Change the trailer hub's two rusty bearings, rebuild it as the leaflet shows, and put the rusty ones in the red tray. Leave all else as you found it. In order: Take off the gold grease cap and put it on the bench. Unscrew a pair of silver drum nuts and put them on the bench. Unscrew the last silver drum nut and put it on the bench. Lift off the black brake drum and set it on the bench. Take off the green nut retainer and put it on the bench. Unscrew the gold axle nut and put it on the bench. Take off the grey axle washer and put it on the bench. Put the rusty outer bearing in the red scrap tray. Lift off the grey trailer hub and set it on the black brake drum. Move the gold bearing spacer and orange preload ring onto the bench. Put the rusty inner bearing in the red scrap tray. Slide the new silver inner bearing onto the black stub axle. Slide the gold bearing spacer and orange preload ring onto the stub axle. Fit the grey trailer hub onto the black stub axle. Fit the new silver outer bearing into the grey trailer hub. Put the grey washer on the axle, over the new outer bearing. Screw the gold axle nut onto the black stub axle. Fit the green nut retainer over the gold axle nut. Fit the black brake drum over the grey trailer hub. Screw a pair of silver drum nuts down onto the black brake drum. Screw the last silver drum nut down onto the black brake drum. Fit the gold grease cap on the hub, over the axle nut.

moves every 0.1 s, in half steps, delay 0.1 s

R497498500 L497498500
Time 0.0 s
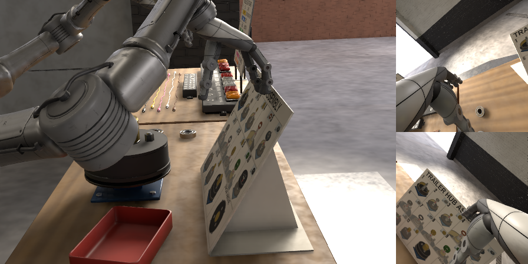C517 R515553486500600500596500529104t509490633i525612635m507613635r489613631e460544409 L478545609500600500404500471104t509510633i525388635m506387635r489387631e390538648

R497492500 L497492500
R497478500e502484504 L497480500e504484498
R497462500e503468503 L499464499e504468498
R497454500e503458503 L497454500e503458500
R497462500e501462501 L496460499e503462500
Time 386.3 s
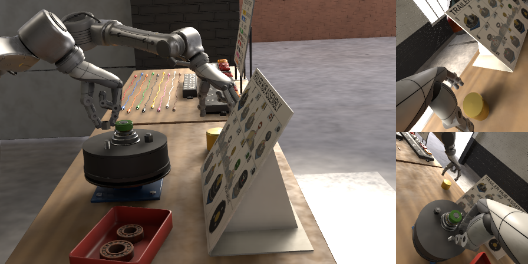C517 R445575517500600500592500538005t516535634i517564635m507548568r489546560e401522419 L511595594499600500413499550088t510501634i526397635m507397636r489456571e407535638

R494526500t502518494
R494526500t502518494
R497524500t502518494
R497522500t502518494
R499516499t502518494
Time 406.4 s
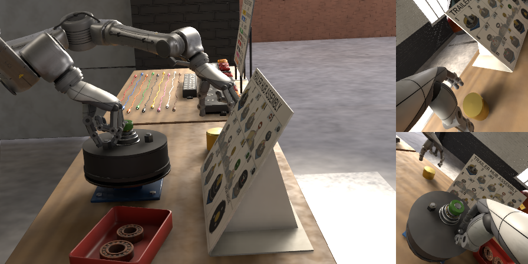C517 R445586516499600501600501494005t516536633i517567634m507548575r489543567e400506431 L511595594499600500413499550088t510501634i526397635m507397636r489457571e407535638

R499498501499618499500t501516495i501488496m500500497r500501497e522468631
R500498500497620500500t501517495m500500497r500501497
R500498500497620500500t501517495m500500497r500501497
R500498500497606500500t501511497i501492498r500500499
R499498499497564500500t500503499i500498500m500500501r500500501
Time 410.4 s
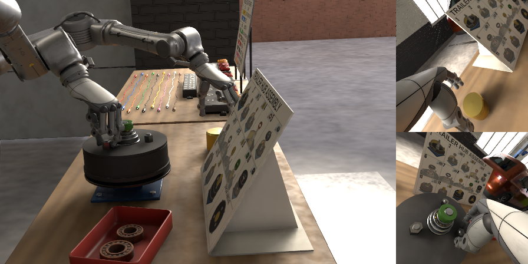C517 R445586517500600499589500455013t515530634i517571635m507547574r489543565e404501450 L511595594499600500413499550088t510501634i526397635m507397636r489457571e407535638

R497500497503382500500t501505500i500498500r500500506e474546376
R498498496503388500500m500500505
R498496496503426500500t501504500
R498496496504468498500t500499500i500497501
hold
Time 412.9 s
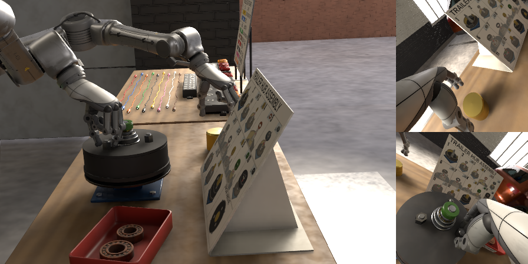C517 R445586517499600499597500474013t515529634i517571635m507547576r489543567e403502444 L511595594499600500413499550088t510501634i526397635m507397636r489457571e407535638

R497498497503388500500i500497500
R497496497504426498500t501504500
R497496497504470498500t500501500i500497500m500500501
R499498499t500499500i500497500
Rt500501500i499500500
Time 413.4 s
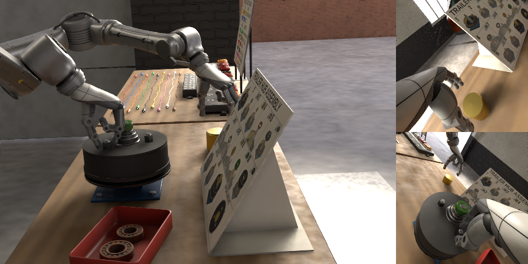C517 R445586516500600500593500537008t516533634i517569635m506547580r489543571e398510424 L511595594499600500413499550088t510501634i526397635m507397636r489457571e407535638

Rt501508498i501494498m500500499r500500499
Rt502516495i502488496m500500496r500500497
R499500499500524500500t501513496i502489497
R497500500500568500500t501512497m500500497r500500497e523478560
R499498501500602500500t501513497i501489497m500500497r500500497
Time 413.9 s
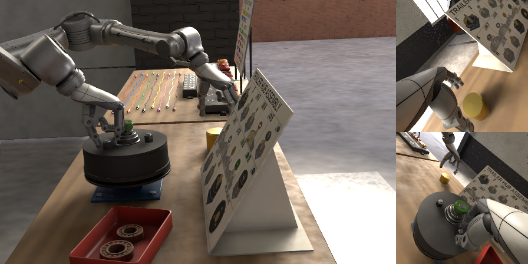C517 R445586516500600501597500526005t516535634i518566635m507547577r489543568e398510424 L511595594499600500413499550088t510501634i526397635m507397636r489457571e407535638

R499498501499616501500t501515496i501488496m500500497r500500497e530460619
R499498501497620500500t502517494i502486495m500500497r500500497
R499498501497620500500t501518494m500500497r500501497e522472628
R499498501497618500500t502518494m500500497r500501497
R499498501497618500500t502518494m500500497r500501497
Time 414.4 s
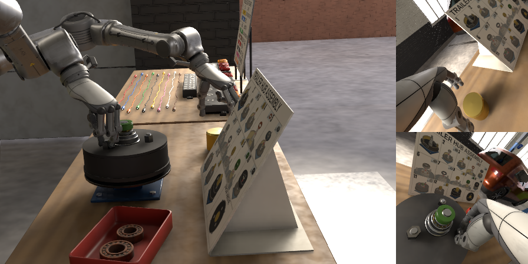C517 R445586516499600502573502431005t516535634i518565635m507547572r489544564e404501451 L511595594499600500413499550088t510501634i526397635m507397636r489457571e407535638

R497498500497594500500t501509498i501493498m500500499r500500499
R497498500497550500500t500499500i499500500m500500502r500499502
R499498499497516500500i500499500
Rt500499500i500500499
R499500499500478500500t500499500
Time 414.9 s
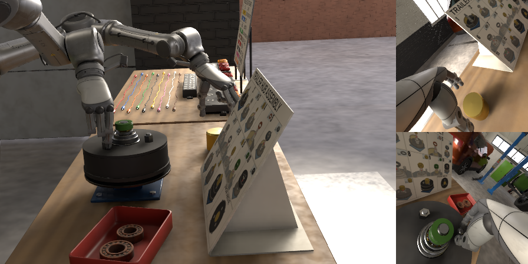C517 R445586516500600500528500404007t516534634i517567635m507547573r489543564e406501466 L511595594499600500413499550088t510501634i526397635m507397636r489457571e407535638

R499500499500432500500t500499500i500501500e495498456
R497498497500396500500t499496500i500503500
R497498497501384499500
R497498497501382499500e487524386
R497498497503382500500t500498500m500500502r500500502
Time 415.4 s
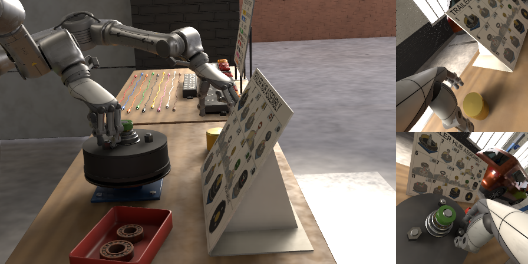C517 R445586517500600500584500445012t515530634i517570635m507547573r489543564e405501453 L511595594499600500413499550088t510501634i526397635m507397636r489457571e407535638

R496498499501380501500t501504500i499500501m500500507r500500507e476542375
R497498497503380500500t501506500i499496501
R498498496504406498500t501505500i499498501m500500505e474538412
R498498496504448498500t500499500i500495500
Rt500504499i500496499
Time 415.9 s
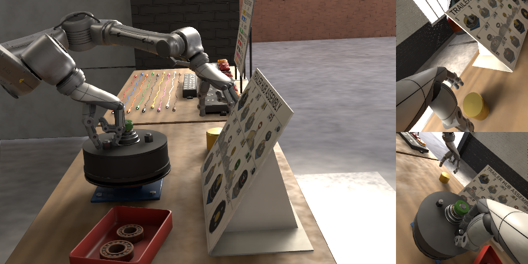C517 R445586516500600499594500535009t516533635i516569636m507547580r489543571e398510425 L511595594499600500413499550088t510501634i526397635m507397636r489457571e407535638

R499498501503496500500t501511497i502489497m500500498r500500498
R499498499501524501500t502518495i503484494m500500496r500500497
R499498499501568501500t502520494i503483494r500500497
R499498501500604500500t501519494i502483494m500500497r500500497e532466597
R499498501499618499500t502518494m500500497r500500497
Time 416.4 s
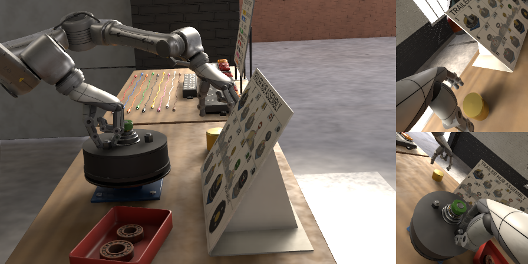C517 R445587516499600501600501509005t516535634i517566635m507547577r489543568e399509427 L511595594499600500413499550088t510501634i526397635m507397636r489457571e407535638

R499498501497620500500t502518494m500500497r500500497e527462628
R497498500497620500500t502519494m500500497r500501497
R499498501497618500500t502519494m500500497r500501497
R499498501497618500500t502518494m500500497r500501497e516496611
R497498500497594500500t501509497i502492497m500500499r500500499
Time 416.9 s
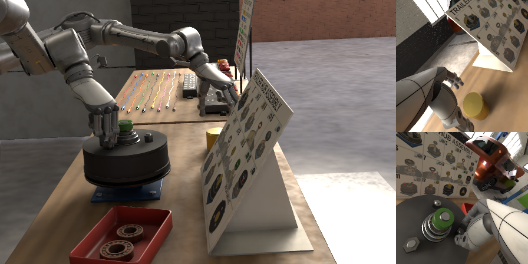C517 R445587516500600502558502418005t516535634i517565635m507547572r489544563e405501455 L511595594499600500413499550088t510501634i526397635m507397636r489457571e407535638

R497498500497552500500t500499500i500499500m500500502r500499502
R499498499i500499500
R499498499500504500500t500499500i499500500e498494517
R499498499500476500500t500499500e493490499
R499498499500432500500t500499500i500501500
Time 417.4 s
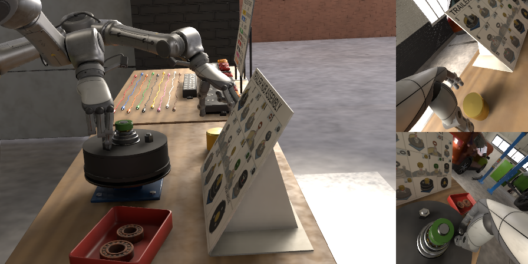C517 R445587516500600501528501404008t516533634i516568635m507547573r489544565e406500466 L511595594499600500413499550088t510501634i526397635m507397636r489457571e407535638

R497498497500396500500t499496500i500503499
R497498497500384500500i500504499
R497498497501382499500i500503500m500500501r500500501e487520386
R497500497503382500500m500500502r500500504
R496498499503380500500t501505500i500498501m500500507r500500506e477542373
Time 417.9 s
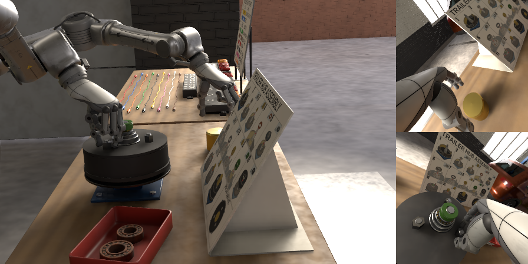C517 R445586517499600499593500464014t515529634i517572635m507547574r489544565e403501448 L511595594499600500413499550088t510501634i526397635m507397636r489457571e407535638

R497500497503380500500i500496500
R498498496504406498500t501505500i500495500r500500503
R498498496504450498500t501504500i500495500
R499498499503484500500t500501500i500499500e494506483
R497498500501496501500t501508498i501493498m500500498r500500499
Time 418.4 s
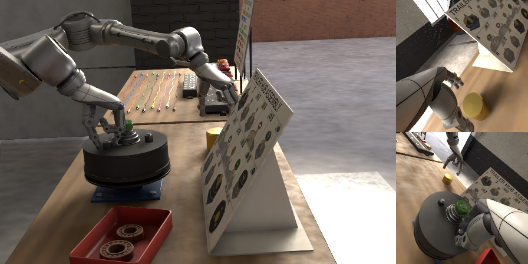C517 R445586516500600499593500537008t516534635i516568636m507547581r489543571e398509424 L511595594499600500413499550088t510501634i526397635m507397636r489457571e407535638

R499498499501524501500t501515495i502486495m500500496r500500497
R499498499500568500500t502518494i503483494
R499498501500604500500t501517494m500500497r500500497e531466595
R497498503499618499500t502518494i503483494m500500497r500500497
R499498501499620499500t501518494m500500497r500500497e526462629
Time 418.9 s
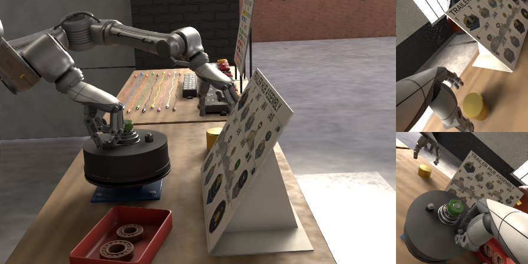C517 R445587516499600501600501499005t516535634i517566635m507548577r489543568e400506433 L511595594499600500413499550088t510501634i526397635m507397636r489457571e407535638

R499498501497620500500t501518494m500500497r500500497
R497496500497620500500t502518494i502485495m500500497r500501497
R497498500497620500500t502518494m500500497r500501497e516498611
R497498500497594500500t502518494m500500497r500501497
R494498497496550502500t502519494m500500497
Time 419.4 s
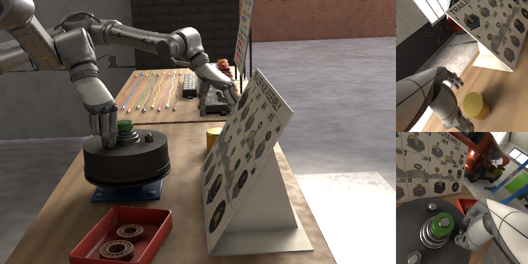C517 R446587517500600502540502409004t516536634i518565635m507548572r489544563e405500461 L511595594499600500413499549088t510501634i526397635m507397636r489457571e407535638

R491496495497516500500t501517494m500500497r500501498
Rt501516495m500501497
Rt501517495r500502499
Rt501517494
Rt502517494
R497498497500500500500t502517494
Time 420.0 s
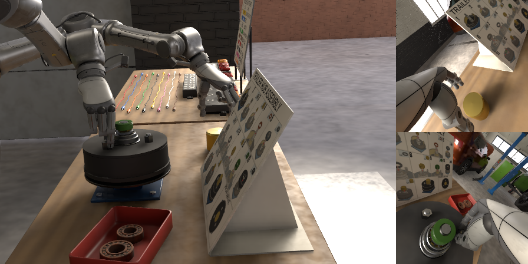C517 R446587517501600501528500404003t516537634i518564635m507549567r489547560e405500467 L511595594499600500413499550088t510501634i526397635m507397636r489457571e407535638

Rt502517494
Rt502516494
Rt502516494
R497498497
hold
R497498497
hold
R497498497
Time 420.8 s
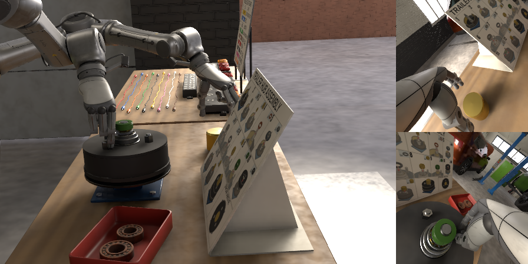C517 R446587517501600501528500404003t516537633i518564635m507549567r489547560e406500467 L511595594499600500413499550088t510501634i526397635m507397636r489457571e407535638

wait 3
R493498496t502513496i501488496
R490496496t500505499i500495499
R490496496499502501500t500499500i500501500
R491498495499494501500
R493498496500456500500
R493498496501412501500t500500499i500500499
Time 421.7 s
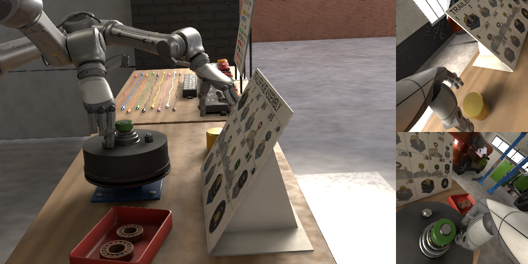C517 R446587517500600500529500404006t516535634i518566635m507549567r489547560e406500467 L511595594499600500413499550088t510501634i526397635m507397636r489457571e407535638

R494498494501386501500t500499500i500502500
R496498496500380500500t499496500i499505500m500499503r500499503e487516391
R497500497501380499500t499495500i499506500m500499506r500499505
R497500500503380500500t500499500i499501500m499498512r500497511e480538376
R497498497503380500500t500500501i499497500m499499510
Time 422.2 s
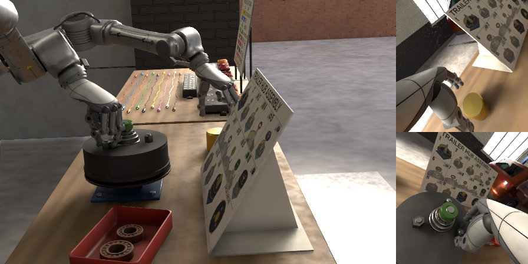C517 R445586517499600499593500464013t515530634i517571635m507548570r489546563e403502445 L511595594499600500413499550088t510501634i526397635m507397636r489457571e407535638

R497496497503388500500t500500501i500495501
R497498497503426497500t500499500e480530431
R499498499504466498500i500496500
Rt501507499i500496499r500500499
R497498500501504501500t501514497i501490496m500500498r500500497
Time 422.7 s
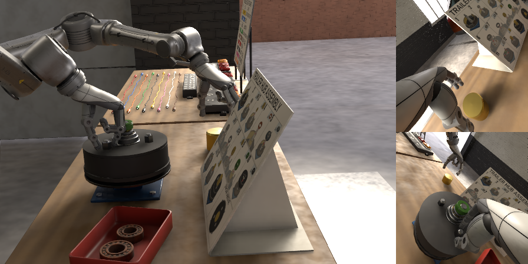C517 R445587517500600500593500537011t515530634i517567636m507547580r489544572e397509424 L511595594499600500413499550088t510501634i526397635m507397636r489457571e407535638

R499498499500544500500t502522494i503483493m500500496
R497498500500588500500t502520494i503482493r500500497e527474576
R497498500499612499500t502520493i503482493m500500497r500500497
R497496500499610499500t502523492i503480492m500500497r500500497e527464617
R497496497497574497500t502524491m500500497r500500497
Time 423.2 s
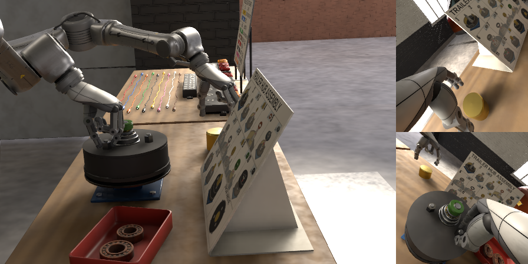C517 R445587517499600501599501489006t516533634i518564635m507547576r489544568e401505436 L511595594499600500413499550088t510501634i526397635m507397636r489457571e407535638

Rt502521492m500500497r500501497
Rt502520492m500500497r500501497
R494496492499502501500t502520493m500500497r500501497
Rt502520492m500500497r500501497
Rt502520493m500500497
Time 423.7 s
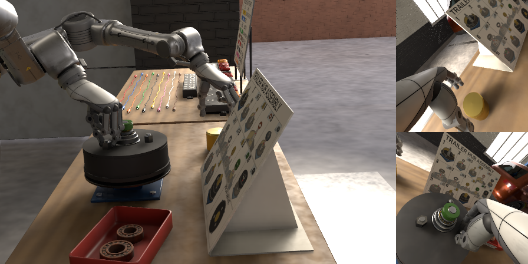C517 R445587518500600501591500458003t516536633i518564634m507547571r489545563e403502446 L511595594499600500413499549088t510501634i526397635m507397636r489457571e407535638

R497498497500500500500t502520493m500501498r500501498
Rt502520493m500501498r500501499
Rt502520493m500501499
Rt502520493
R499498499500500500500t502520493
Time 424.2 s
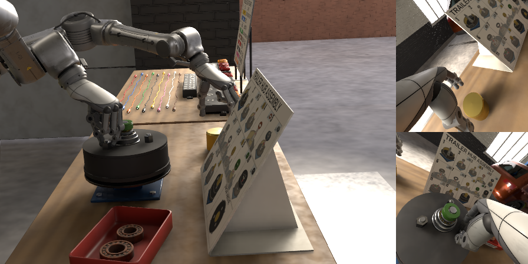C517 R445587518500600501591501458003t516537633i518563634m507548568r489546560e403502446 L511595594499600500413499550088t510501634i526397635m507397636r489457571e407535638

Rt502520492
R497498497t502520492
Rt502520493
R499498499t502520493
Rt502520493
Rt502521492i503480492
Rt502521492
Rt502521492
R496498493t501512496i502490496 L497506497
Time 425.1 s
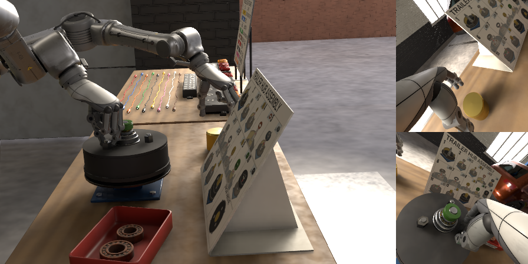C517 R445587518500600501591501458002t516537633i517562634m507548568r489546560e404502447 L511595594499600500413499550088t510501634i526397635m507397636r489457571e407535638

R494498489t500501500i500499500 L496526493501502499500
R493496487497500500500t500499500i500501500 L497544492
L496552493500502497500
R494486492t500500499i499500499 L496550496t501497500i500503500m500503500
R496464493500502500500t500500499i499500499 L496542496t501493500i500507500m500506500
